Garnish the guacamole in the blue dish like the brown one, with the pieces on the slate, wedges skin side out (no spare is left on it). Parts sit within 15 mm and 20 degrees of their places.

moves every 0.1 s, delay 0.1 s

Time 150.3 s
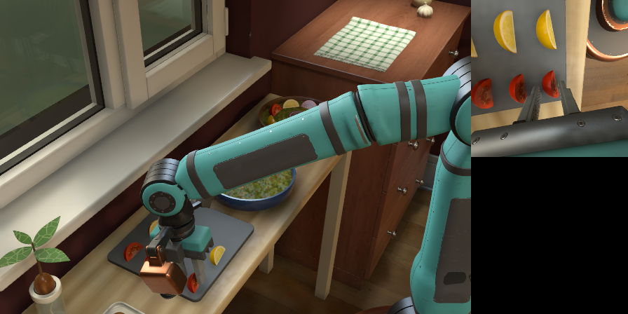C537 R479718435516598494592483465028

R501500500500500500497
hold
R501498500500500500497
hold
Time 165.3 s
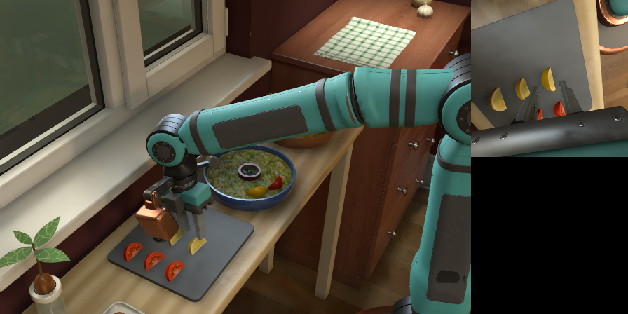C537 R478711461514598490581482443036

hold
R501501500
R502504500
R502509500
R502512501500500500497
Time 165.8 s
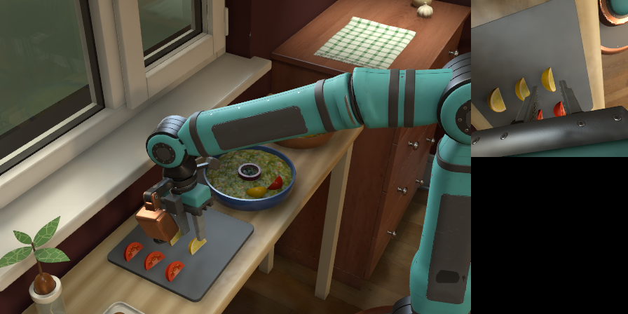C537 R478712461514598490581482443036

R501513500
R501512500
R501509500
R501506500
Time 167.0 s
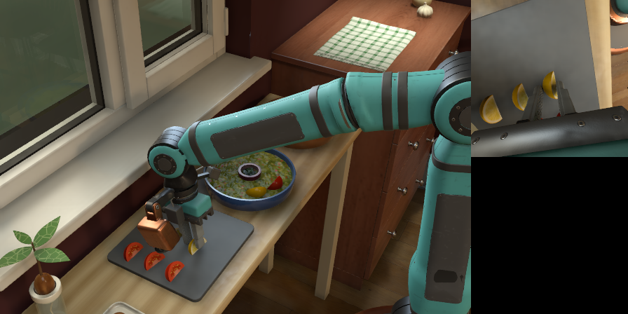C537 R478718461514598490581483443021

R501498500500500500497
hold
hold
R501495500
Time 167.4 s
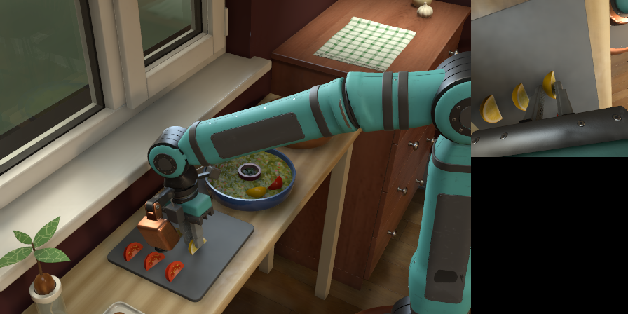C537 R478718461514598490581482443020

R501490500
R501481501
R502473503500499500500
R504467511500495500500
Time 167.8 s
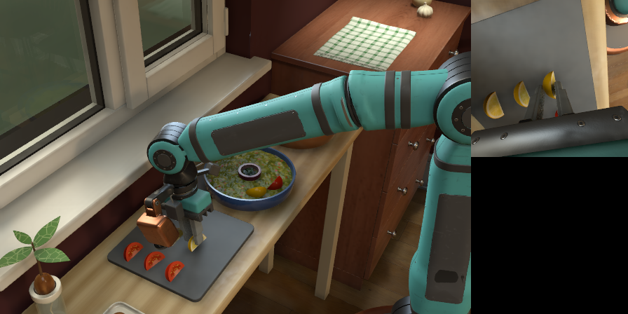C537 R478713461514598490581483444020

R506465523500490501500
R509469539501482501500
R513476552501476501500
R515485562501472502500
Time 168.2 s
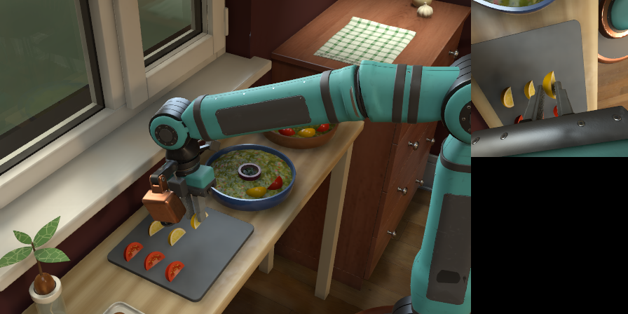C537 R481702475515599493591484462020

R516493566501470502500
R516498568501469502500
R515501568501468502500
R515506565501469501500
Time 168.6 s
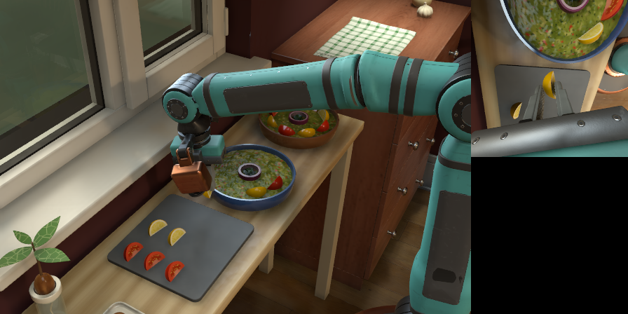C537 R485701494513599498599486492020

R514512560501472501500
R512517547501478501500
R508520533501485501500
R505520518501491500500
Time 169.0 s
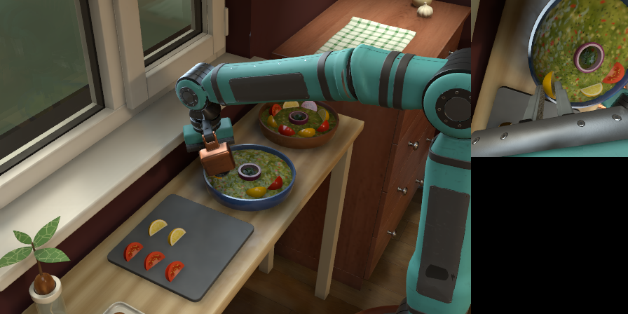C537 R489707513512599502597488521020

R502519508501496500500
R501514502
R501508499
R501503499
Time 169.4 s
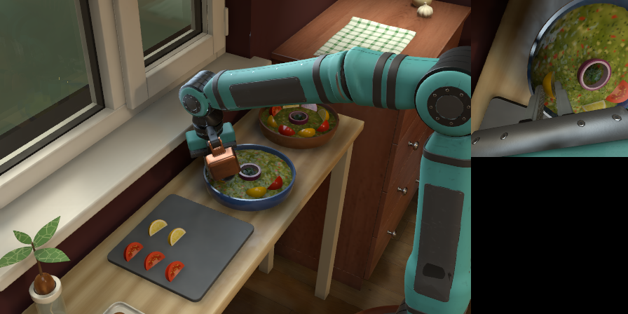C537 R490712514512599503597488523020

hold
hold
R501499500500500500506
hold
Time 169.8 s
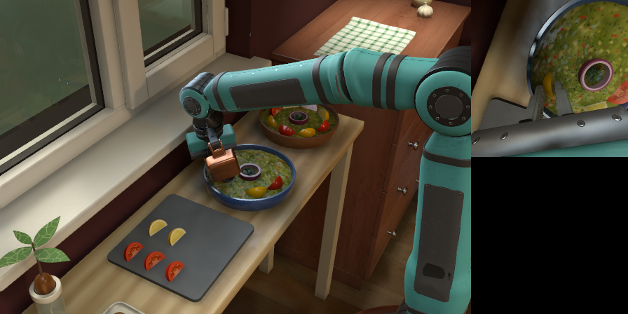C537 R490712514512599503597488523026

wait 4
R500495499
R500490499
R500483499
R500479497500501500510
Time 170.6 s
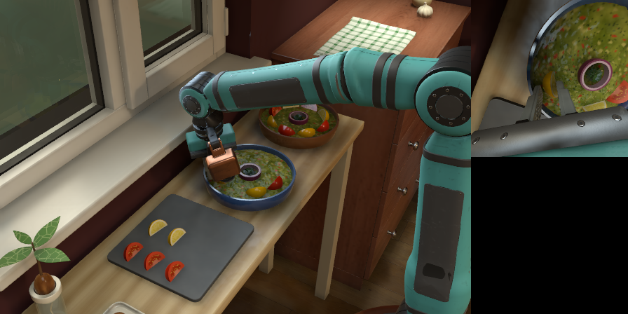C537 R490710514512599503597488523026

R496478490500505500500
R491480480500510500500
R483487465500518499500
R476493452500524498500
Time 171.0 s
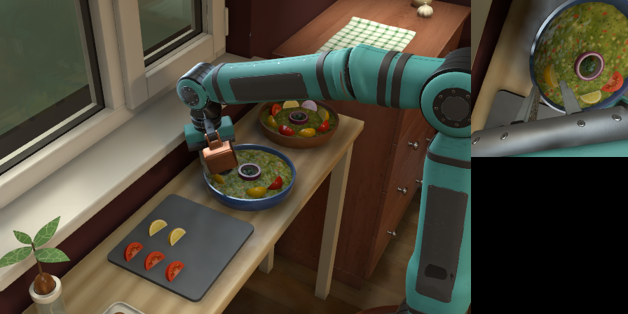C537 R487703508512599502598487513036

R471497442500529498500
R469499438500531498500
R469501436499532498500
R469505436499531498500
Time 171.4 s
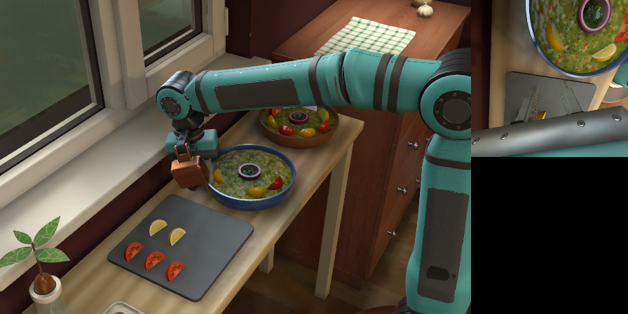C537 R478703491515599498597485483036

R471512441498529499500
R475517448499526499500
R482519463499519500500
R490516477499512500500
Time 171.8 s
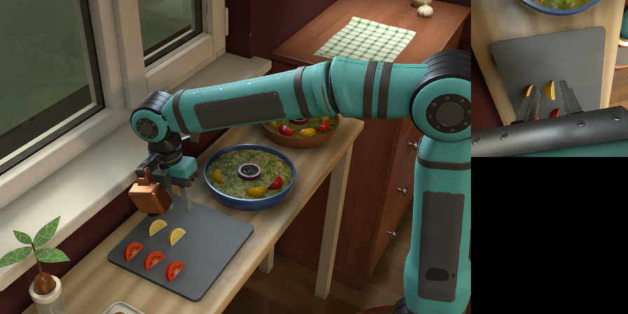C537 R468708470515598492585483451036

R496510490
hold
hold
hold
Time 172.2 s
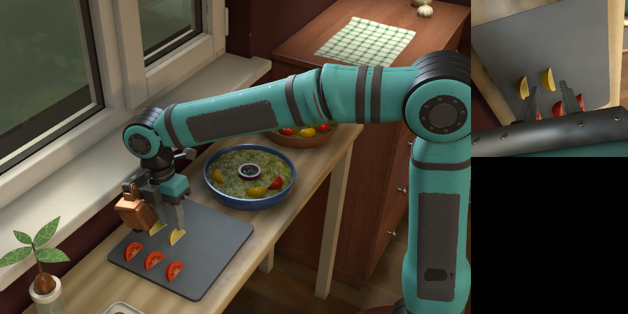C537 R466711468515598491583483447036

R501501500
R501504500
R501509500
R501512500500500500497
R501513500
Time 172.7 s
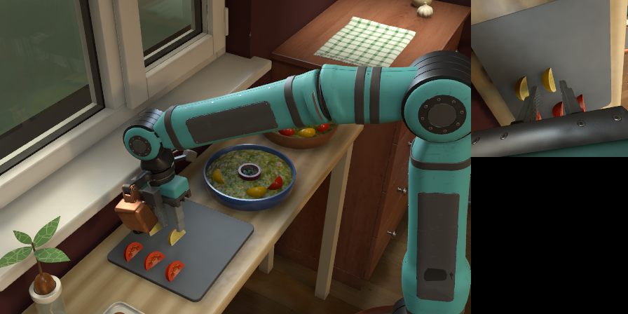C537 R466713468515598491583483447036

R501512500500500500497
R501510500
R501507500500500500497
hold
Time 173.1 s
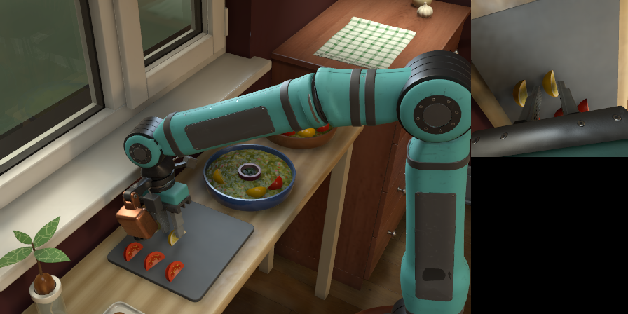C537 R466718468515598491583482447027

R501500500500500500497
hold
R501498500500500501497
hold
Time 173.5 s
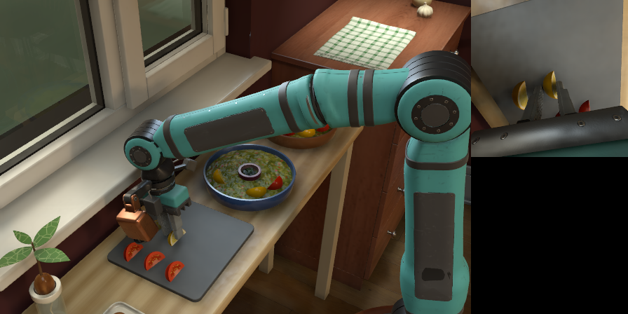C537 R466718468515598491583482447021

R501499500500500500497
R501499500500500500500
hold
R501496500
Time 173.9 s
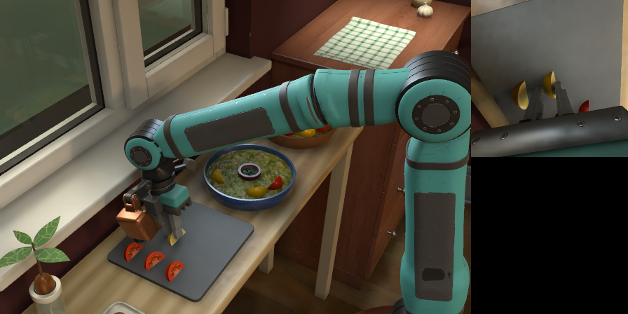C537 R466718468515598491583482447020

R502491500
R502483500
R503474501500501500500
R507468505500506500500
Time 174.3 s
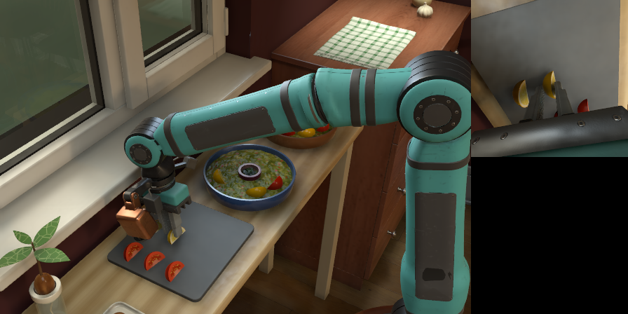C537 R466715468515598491583483447019

R514465511500514500500
R524467520500524501500
R533474528501534501500
R540483533501541501500
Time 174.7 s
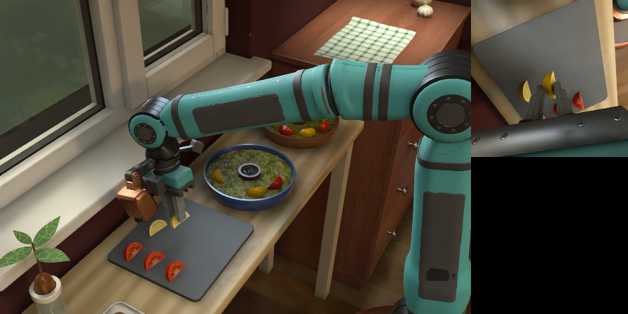C537 R473703473511599488568483429019

R543491536501545500500
R544496537501546500500
R545499538501546500500
R545499538502546500500
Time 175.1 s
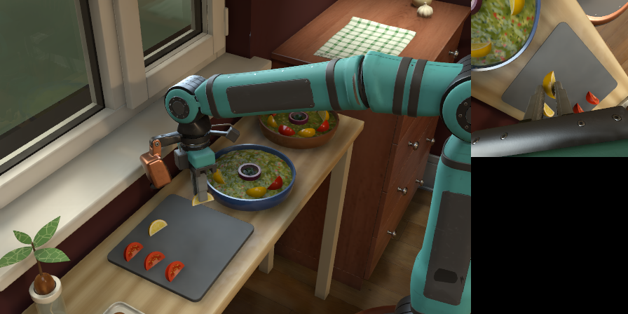C537 R485701484505599484529484406019

R545499538502546500500
R544499538502546500500
R544499538502546499500
R544500538502546499500
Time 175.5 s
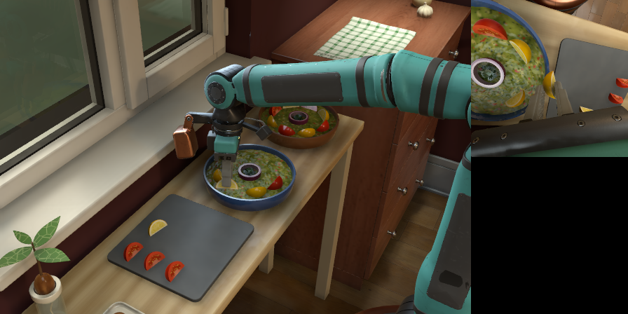C537 R500701497496599485476485404019

R544499537501546499500
R545500537501546499500
R544500537501546499500
R543504536502545498500
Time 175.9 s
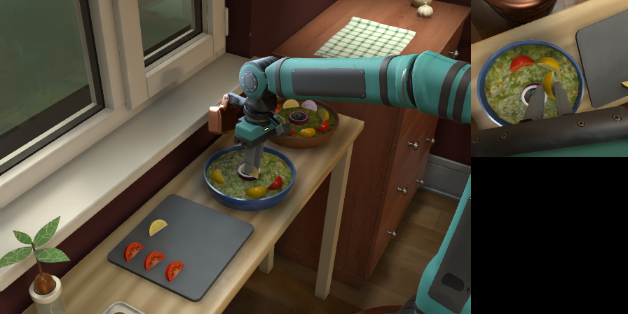C537 R516701511489599490425486435019

R540510534502542498500
R533516528501534498500
R524519520501524499500
R514520511501514499500
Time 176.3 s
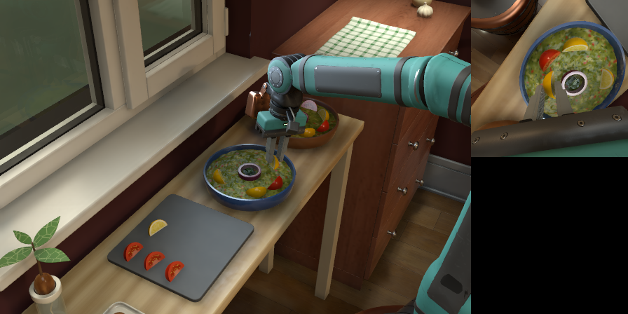C537 R527705521488599495406487469019

R506518505
R502514501
R500509500
R500505499
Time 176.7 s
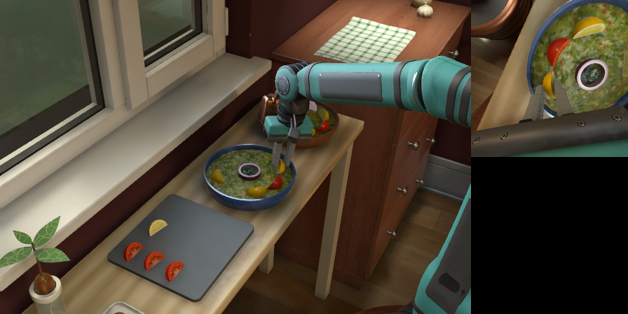C537 R529711523488599497403488478019

hold
hold
hold
hold
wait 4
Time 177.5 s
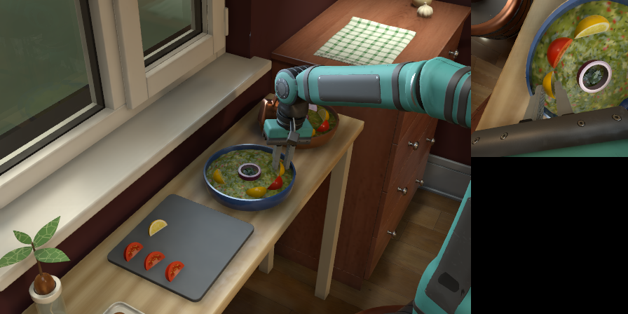C537 R529712523488599497403488477019

R500499499500500500506
hold
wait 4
R501494499
R501489499
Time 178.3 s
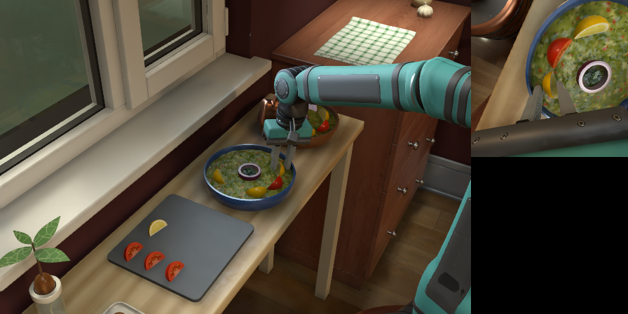C537 R529712523489599497403488477025

R500483499
R499479498500501500510
R492479494500503500500
R483481488499507501500
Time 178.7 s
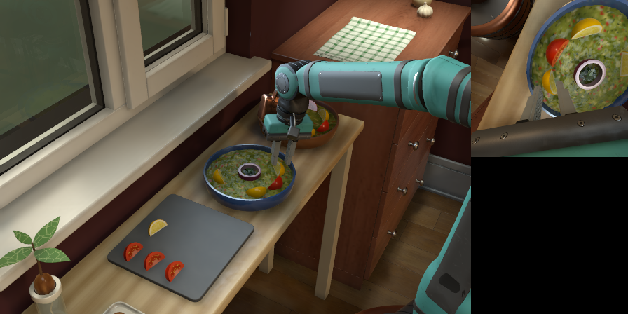C537 R528706522488599497403488478035

R467487478498512501500
R455493470498517501500
R445498463497520501500
R441499461497521501500
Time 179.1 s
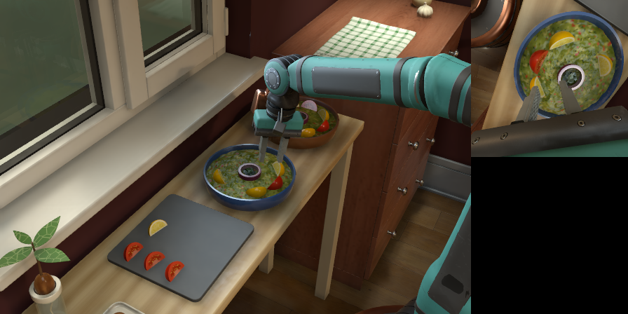C537 R518703516488599498401487492035

R440499460497522502500
R439499460497522502500
R439499459497522503500
R439499459497522503500
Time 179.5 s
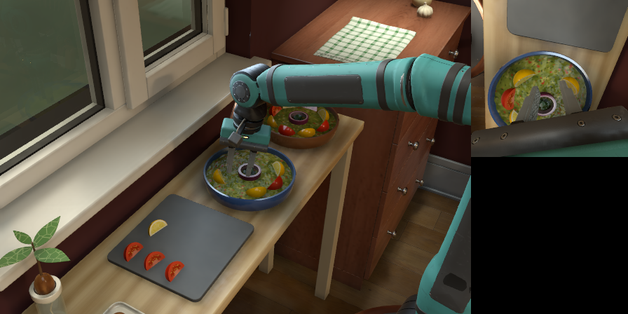C537 R495703501485599498403486521035

R439499460497523503500
R439500460497523503500
R439502460498522503500
R440505460498522503500
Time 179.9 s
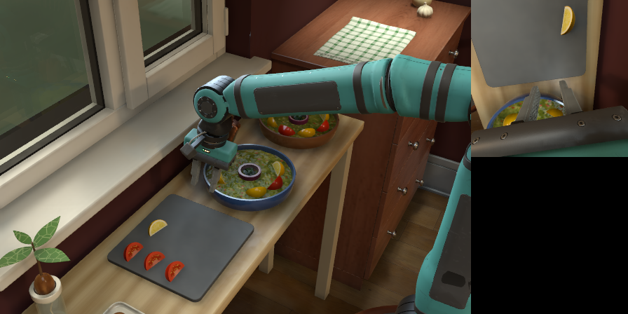C537 R477703489483598499411485543035

R445511463498520503500
R452516468498518503500
R465518477499513502500
R479515486499508502500
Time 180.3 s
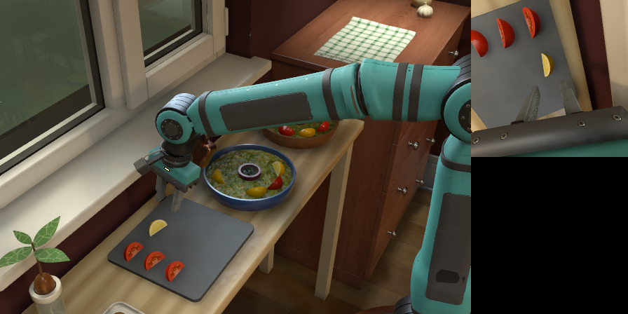C537 R459707477480598502423483562035

R491509494
hold
hold
hold
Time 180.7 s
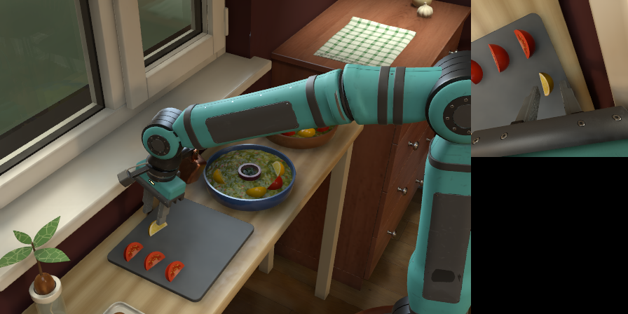C537 R455711474479598502427483566035

hold
R501499500
hold
R501499501
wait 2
R501501500
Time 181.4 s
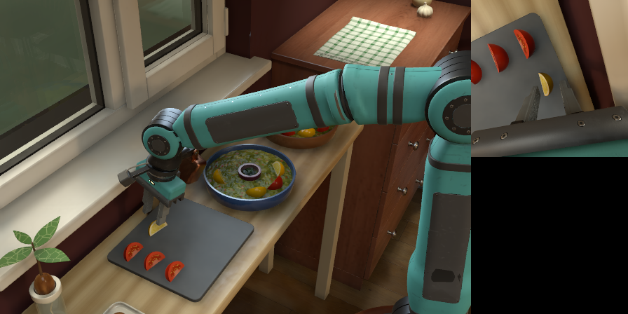C537 R455711475479598502427483566035

R501504500
R501508500
R501511500
R501512499
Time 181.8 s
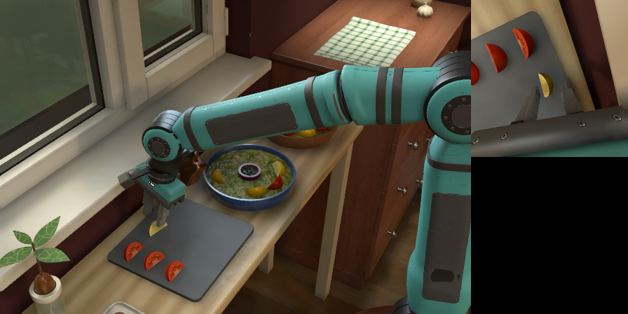C537 R455713475479598502427483566035

R500512499
R500509499
R501506499
R503502497498500498500
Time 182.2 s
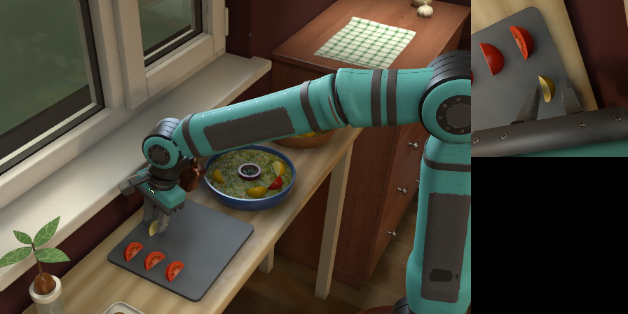C537 R455717474479598502427483566035

R506500495496500495500
R510499492492500491500
R514499489490500489497
R516499486488500487500
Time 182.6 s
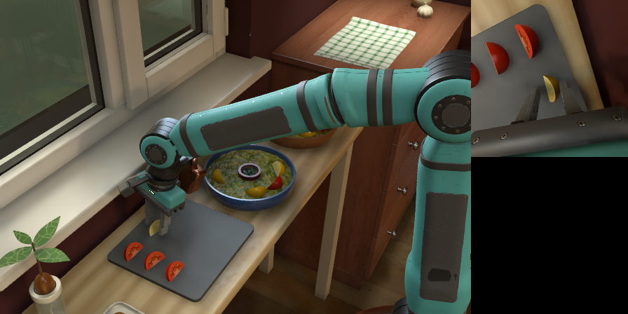C537 R458717472489599494426496567032

R517500486487500486497
R514500488489500488500
R511501491491500490497
R507500494
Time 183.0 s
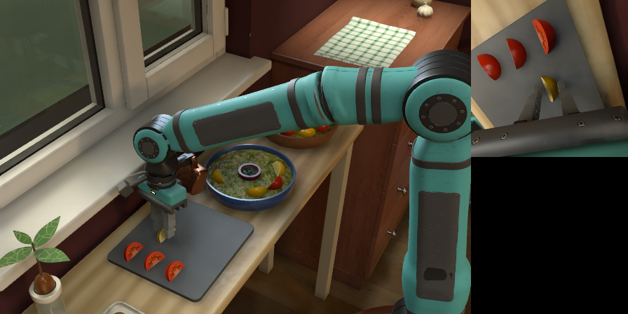C537 R462718468502598482427513566027

R504499497497500497497
hold
R501498500499500500497
hold
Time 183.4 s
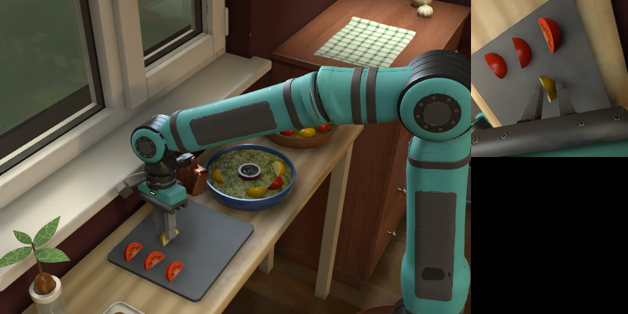C537 R462718467504598481427516566021

R501499500500500500497
R501499500
R501499500500500500497
R501496500
R502492501
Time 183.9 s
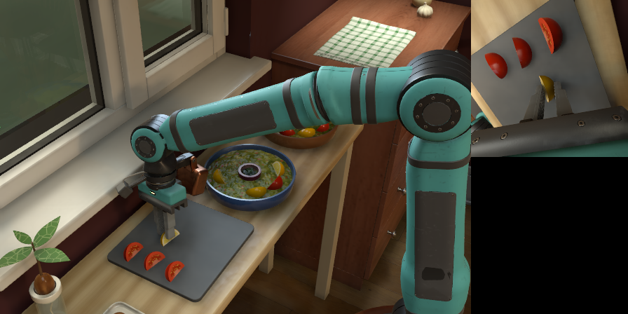C537 R462717467504598480427516566018

R503483502
R504474504
R508468511500502500500
R515465521500504500500
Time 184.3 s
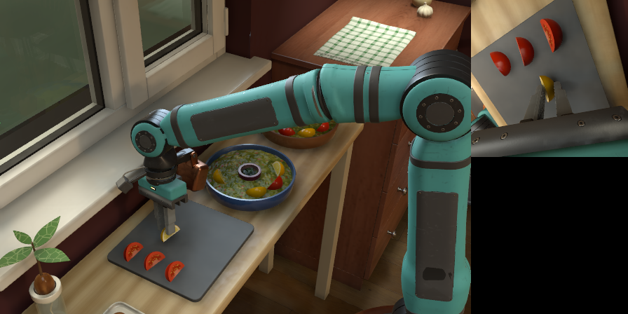C537 R463711469504598480427516566018

R523468535501508501500
R530475548501511501500
R535484557501514501500
R538492561501515500500
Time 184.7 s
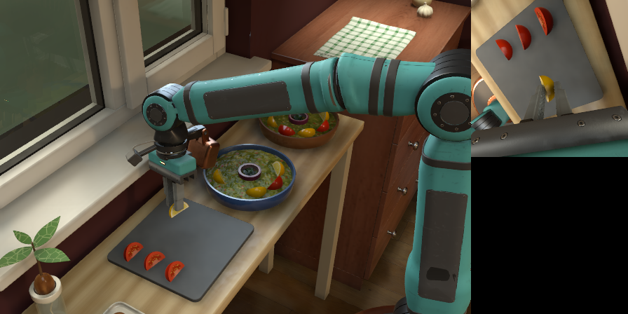C537 R472702483500598481435515574018

R538497562501516500500
R538499562501516500500
R538499562501516500500
R538499562501516500500
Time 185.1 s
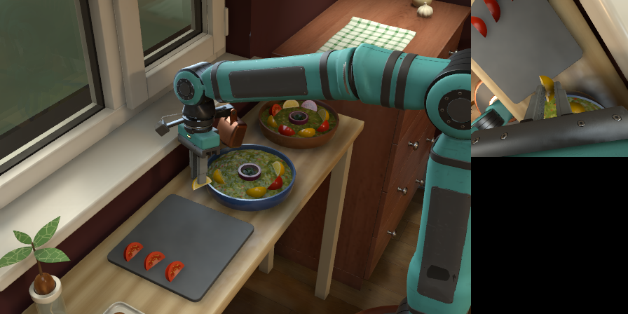C537 R482701501497598481448514584018

R538500562502516500500
R538500563502516500500
R536504560502515500500
R534509557501514500500
